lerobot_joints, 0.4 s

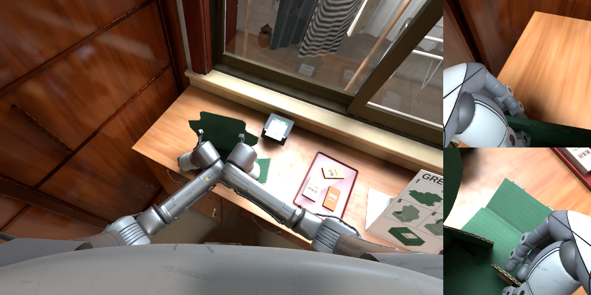R joints 14 12 -53 97 5 -99 157, 485 -65 44, 25 42 -87, -7 -89 -45, 17, tips 15 28 133, 25 61 135, 5 61 133, -11 60 132. L joints 12 7 -43 85 -16 -96 160, 538 143 36, 48 -16 -86, 23 -93 29, 11, tips 17 -39 133, 24 -60 133, 6 -71 134, -12 -76 131. Torso joints 932. Base. Head 2 58. Camera 121 2 816, 53 2 -85, 4 -100 0
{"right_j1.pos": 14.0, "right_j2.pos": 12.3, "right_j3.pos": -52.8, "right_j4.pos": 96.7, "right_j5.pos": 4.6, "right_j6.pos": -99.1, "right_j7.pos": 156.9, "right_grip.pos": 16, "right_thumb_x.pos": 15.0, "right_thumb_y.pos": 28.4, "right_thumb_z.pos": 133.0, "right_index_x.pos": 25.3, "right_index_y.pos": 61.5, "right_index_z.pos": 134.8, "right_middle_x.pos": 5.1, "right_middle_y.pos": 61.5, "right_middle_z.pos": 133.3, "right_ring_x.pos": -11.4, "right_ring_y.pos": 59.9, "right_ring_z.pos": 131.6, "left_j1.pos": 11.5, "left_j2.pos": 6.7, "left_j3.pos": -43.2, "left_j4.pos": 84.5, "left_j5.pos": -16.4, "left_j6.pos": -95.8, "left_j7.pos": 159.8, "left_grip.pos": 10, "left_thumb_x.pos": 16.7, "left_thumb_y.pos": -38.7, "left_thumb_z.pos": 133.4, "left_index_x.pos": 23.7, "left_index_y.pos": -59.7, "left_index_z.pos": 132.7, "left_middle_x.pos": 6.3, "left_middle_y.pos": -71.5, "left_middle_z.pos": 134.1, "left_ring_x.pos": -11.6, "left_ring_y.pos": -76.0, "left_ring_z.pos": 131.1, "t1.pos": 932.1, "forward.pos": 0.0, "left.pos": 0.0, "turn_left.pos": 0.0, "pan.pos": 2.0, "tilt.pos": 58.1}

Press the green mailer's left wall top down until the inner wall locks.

{"right_j1.pos": 14.4, "right_j2.pos": 12.2, "right_j3.pos": -51.5, "right_j4.pos": 95.7, "right_j5.pos": 5.0, "right_j6.pos": -97.5, "right_j7.pos": 155.9, "right_grip.pos": 19, "right_thumb_x.pos": 15.0, "right_thumb_y.pos": 31.5, "right_thumb_z.pos": 134.2, "right_index_x.pos": 25.1, "right_index_y.pos": 68.3, "right_index_z.pos": 134.8, "right_middle_x.pos": 6.1, "right_middle_y.pos": 66.5, "right_middle_z.pos": 135.3, "right_ring_x.pos": -11.4, "right_ring_y.pos": 68.1, "right_ring_z.pos": 131.6, "left_j1.pos": 11.5, "left_j2.pos": 6.5, "left_j3.pos": -43.2, "left_j4.pos": 83.7, "left_j5.pos": -16.1, "left_j6.pos": -95.1, "left_j7.pos": 160.2, "left_grip.pos": 0, "left_thumb_x.pos": 17.5, "left_thumb_y.pos": -54.0, "left_thumb_z.pos": 128.5, "left_index_x.pos": 23.6, "left_index_y.pos": -55.8, "left_index_z.pos": 131.6, "left_middle_x.pos": 6.7, "left_middle_y.pos": -68.9, "left_middle_z.pos": 133.5, "left_ring_x.pos": -11.5, "left_ring_y.pos": -73.1, "left_ring_z.pos": 130.8, "t1.pos": 931.4, "forward.pos": 0.0, "left.pos": -0.1, "turn_left.pos": 0.0, "pan.pos": 2.0, "tilt.pos": 58.1}
